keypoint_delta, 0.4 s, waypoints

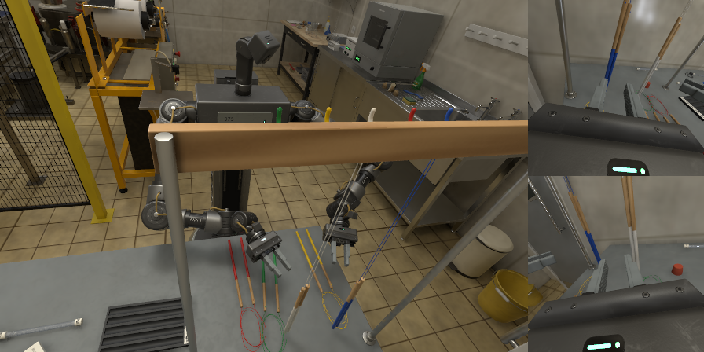R 148 733 446, 62 10 -78, -78 -1 -62, 30. L 341 731 490, -15 16 -98, -99 -1 15, 30. Base. Camera 922, 8 63 77, 99 -12 0

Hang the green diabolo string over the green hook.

R513532509431573464414575495 L460529491515567515516566521 B500500500
